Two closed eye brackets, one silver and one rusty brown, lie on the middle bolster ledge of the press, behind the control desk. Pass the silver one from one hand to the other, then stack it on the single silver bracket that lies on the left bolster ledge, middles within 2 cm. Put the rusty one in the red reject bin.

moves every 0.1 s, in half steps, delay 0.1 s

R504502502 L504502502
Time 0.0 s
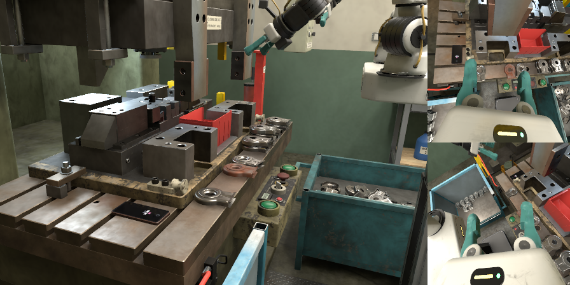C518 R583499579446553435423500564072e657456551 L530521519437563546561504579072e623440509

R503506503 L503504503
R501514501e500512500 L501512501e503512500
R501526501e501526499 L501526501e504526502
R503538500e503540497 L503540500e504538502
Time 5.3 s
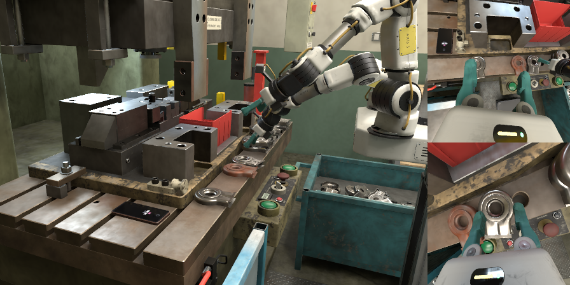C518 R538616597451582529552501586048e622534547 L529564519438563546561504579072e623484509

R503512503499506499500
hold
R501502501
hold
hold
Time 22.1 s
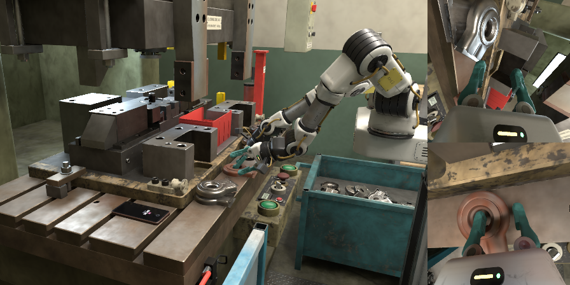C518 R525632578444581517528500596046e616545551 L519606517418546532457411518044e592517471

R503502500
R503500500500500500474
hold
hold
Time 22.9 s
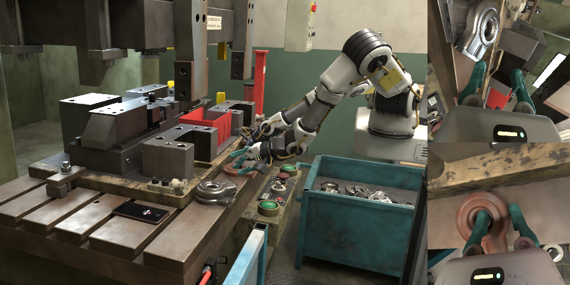C518 R525632578444581517528500596035e616545551 L519606517418546532457411518044e592517471

hold
R504482502501498501500
R507460504504494502500
R510436510511488500500
R514424520517480498500
R516418529523476498500
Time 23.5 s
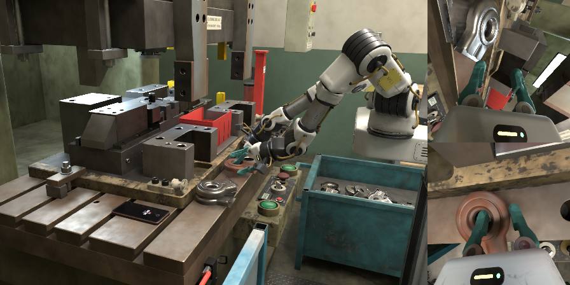C518 R526624579443580518522494597035e618537550 L519606517418546532457411518044e592517471

R515422536524474496500
R510422540526472498500
R508424543526472498500
R503422547526472498500
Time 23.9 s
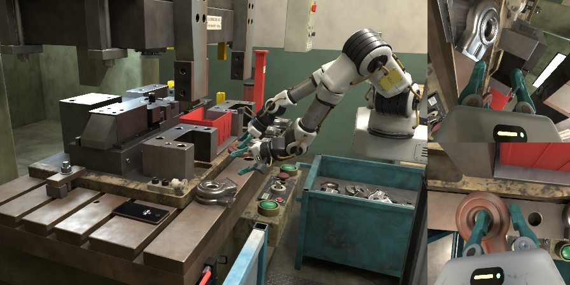C518 R528610585441578520505479598035e621528551 L519606517418546533457411518044e592517471

R497420552527472496500
R490422556526472498500
R487422559526472498500
R486422561526470498500
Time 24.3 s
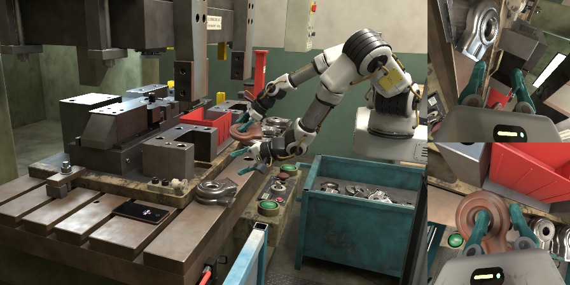C518 R527595595439576522485461591035e622519555 L519606517418546533457411518044e592517471

R487424559526470498500
R479430562526472498500
R470440559526472498500
R459456559526472498500
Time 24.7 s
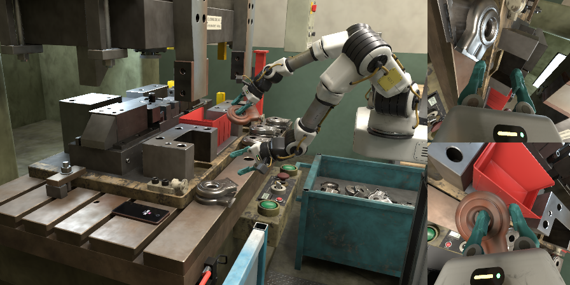C518 R523580607435573523466445577035e622512562 L519606517418546532457411518044e592517471

R449466560526472498500
R436478561526472498500
R431486558526472498500
R425492558526470498500
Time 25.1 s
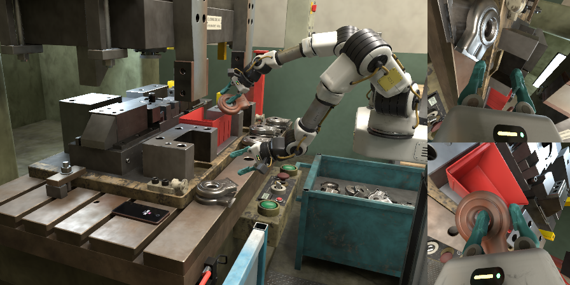C518 R510572620432569523450433555035e611518575 L519606517418546532457411518044e592516471

R425492558527470499500
R435492554523474500500
R445492544518478499500
R461494532514484500500
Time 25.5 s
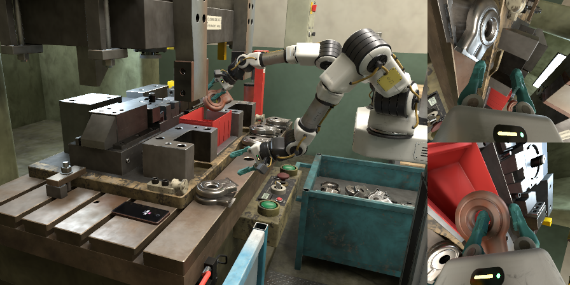C518 R496571630429567522441427534035e604528587 L519606517418547532457411518044e592516471

R477498519508490500500
R491498508504494502500
R501500501
hold
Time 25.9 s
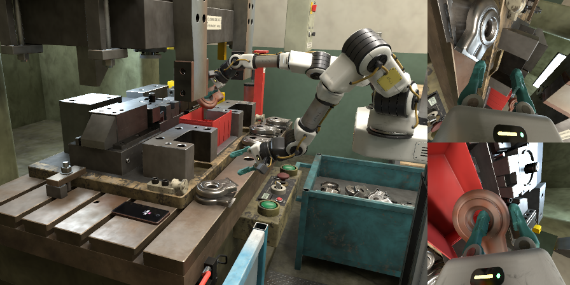C518 R489571635427566520438425523034e601538598 L519606517418546532457411518044e592516471

hold
hold
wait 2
R510498499
hold
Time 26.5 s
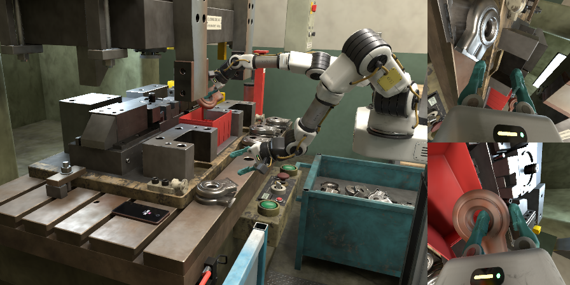C518 R489571635427565520439425523034e601538598 L519606517418546532457411518044e592516471

hold
hold
hold
R508520503496502496500
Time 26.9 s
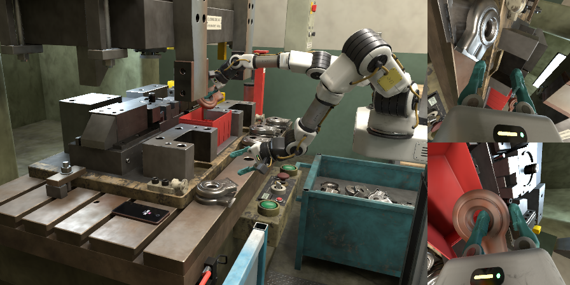C518 R489571635427565520439425523034e602537598 L519606517418546532457411518044e592516471

R510544502493504493500
R508568503492504494500
R508580503493502496500
R510584502
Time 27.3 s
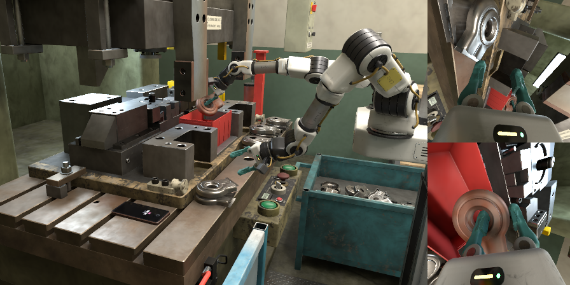C518 R489581635430569519436428528034e601542600 L519606517418546532457411518044e592516471

R508576500
R508560500
R508546500
R507534499
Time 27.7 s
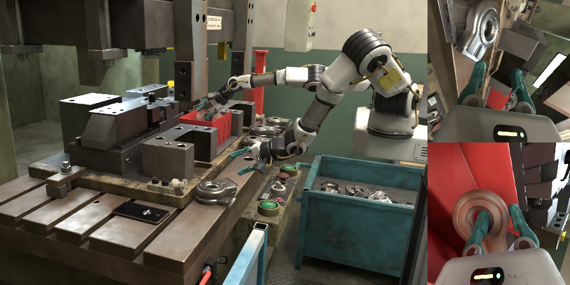C518 R490596635430570518436429529034e600549602 L519606517418546532457411518044e592516471

R507532499500500500512
R506518500
R507506502
hold
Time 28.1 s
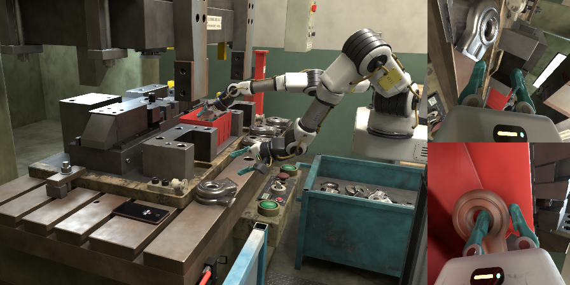C518 R489601635430569518436428529034e601554604 L519606517418546532457411518044e592516471

hold
hold
L501502501
hold
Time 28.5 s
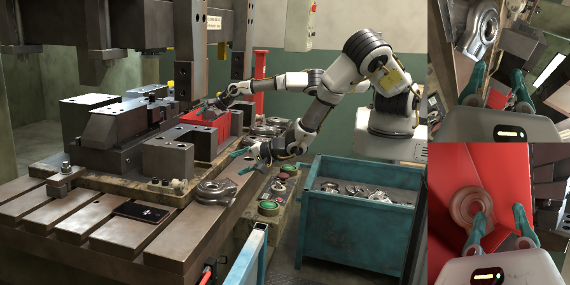C518 R490601635430569518436429528046e601554604 L519606517418546532457411518044e592517471

hold
hold
R512486489
R519470474
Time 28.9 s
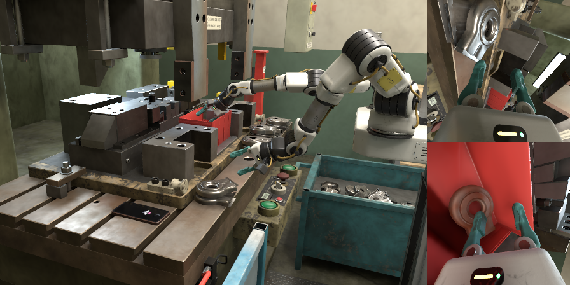C518 R490601635431570518436429528046e601554604 L519607517418546532457411518044e592517471

R528456462
R530444462500502500500
R536428471496504501500
R543418481491508503500
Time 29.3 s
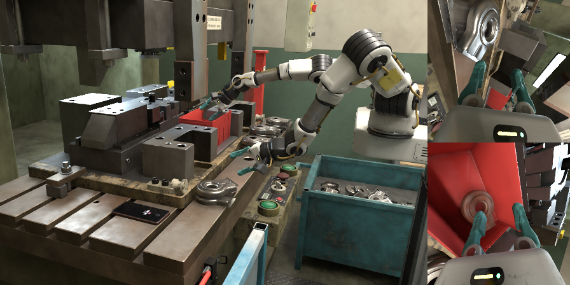C518 R495589627430569518437428530046e602535588 L519607517418546533457411518044e592517471

R551436490484516504500
R557460493477522508500
R560478493473526509500
R562484493471528511500
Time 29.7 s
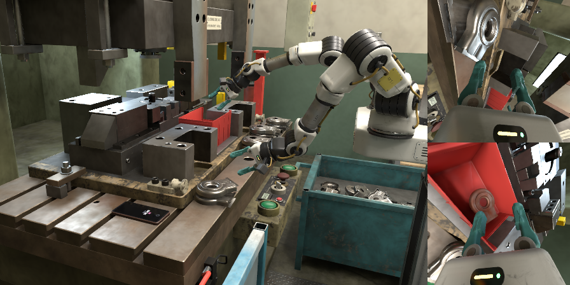C518 R504580625429568518444430545046e607523582 L519607517418546533457411518044e592517471

R562486493470528509500
R561486494472526508500
R555486497474524508500
R548488495477520508500
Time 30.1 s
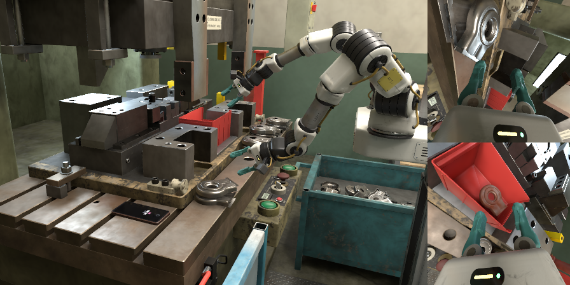C518 R516576624428567518459438567046e615511580 L519606517418546533457411518044e592517471

R535492497483516505500
R524496499489512503500
R514500500
R508502503499502501500
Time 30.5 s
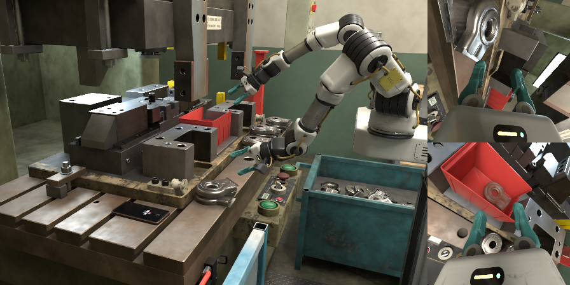C518 R522574623427566518468444577046e620505580 L519606517418546532457411518044e592517471

hold
hold
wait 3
R501502501
hold
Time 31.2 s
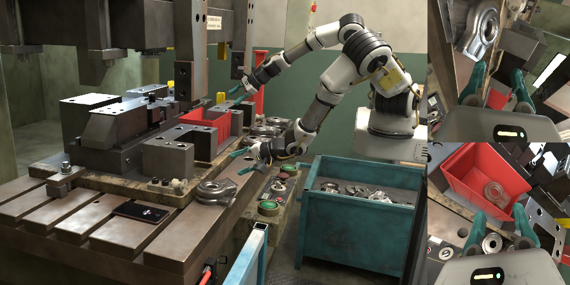C518 R522574623427566519469444577046e621504580 L519606517418546532457411518044e592517471

hold
hold
hold
hold
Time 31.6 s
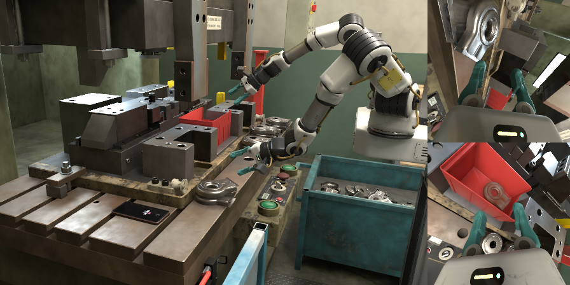C518 R522574623427566519469444577046e620504580 L519606517418546532457411518044e592517471

hold
hold
hold
hold
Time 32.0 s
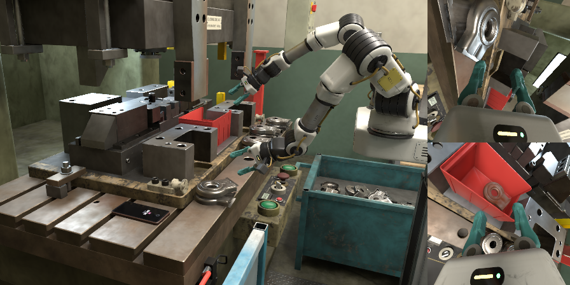C518 R522574623427566519469444577046e620504580 L519606517418546532457411518044e592517471

done
